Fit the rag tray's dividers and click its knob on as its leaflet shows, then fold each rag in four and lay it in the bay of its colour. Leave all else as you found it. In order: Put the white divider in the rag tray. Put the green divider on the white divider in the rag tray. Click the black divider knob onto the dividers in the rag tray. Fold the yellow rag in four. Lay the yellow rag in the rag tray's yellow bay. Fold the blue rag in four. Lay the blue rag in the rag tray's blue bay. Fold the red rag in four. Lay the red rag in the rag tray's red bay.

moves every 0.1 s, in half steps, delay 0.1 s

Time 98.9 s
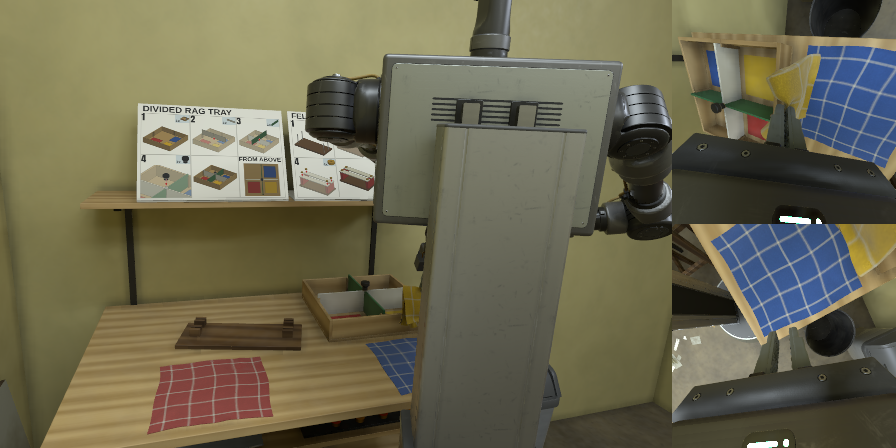C512 R600618512466594500499500600016e683540503 L565608544493590543513543411002e532510545

L478536574
L470538589
L472528585
L475526579e452518509
L478528574e459522504
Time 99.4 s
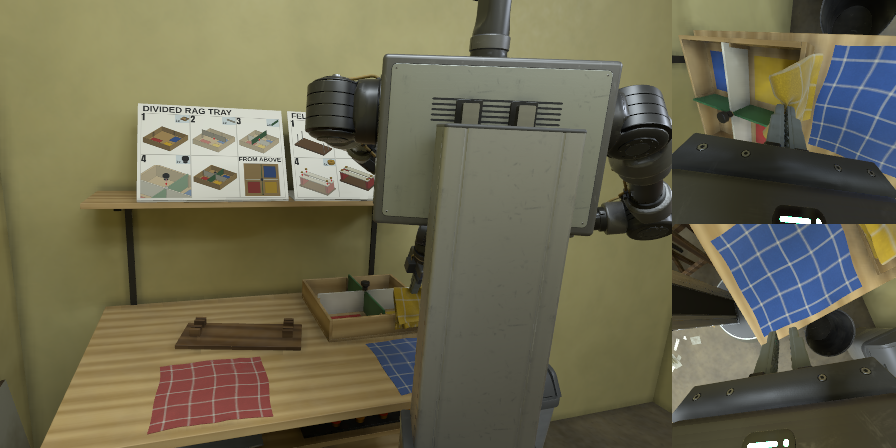C512 R600618512466594500500500600016e683540503 L560615563492590542513543411002e519514548

L480532565
L482536561e476528496
L483542557e477540492
L485544552
L485544547
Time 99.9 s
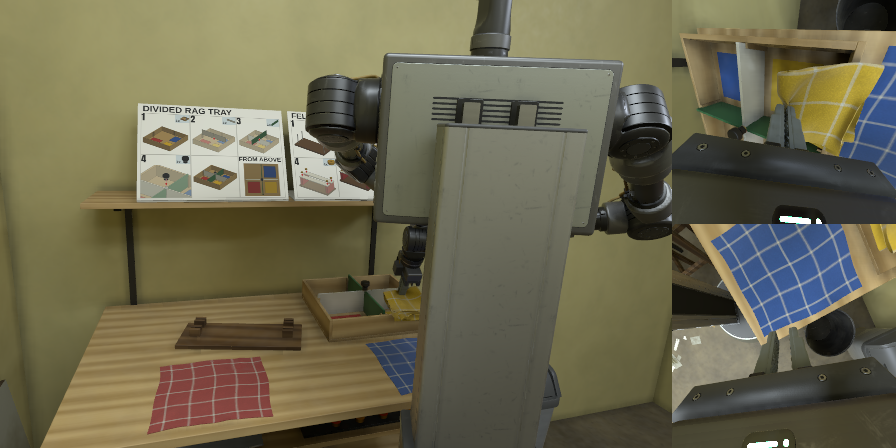C512 R600618512466594500500500600016e683540503 L555624578492590542513543411002e514520547

L489540540e500534486
L490542533e500542483
L490542530e507540482
L492540523
L494538520
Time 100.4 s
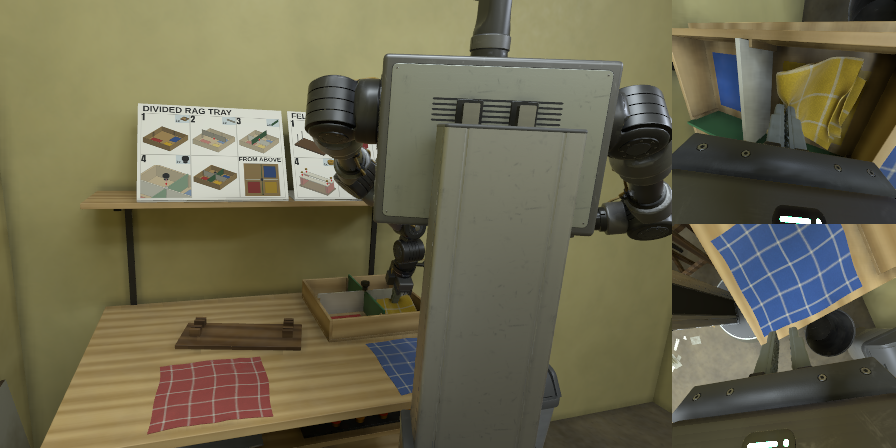C512 R600618512466594500499500600016e683540503 L552635588492590542513543411002e515530543

L496538516
L497534514e514540475
L499522507
hold
hold
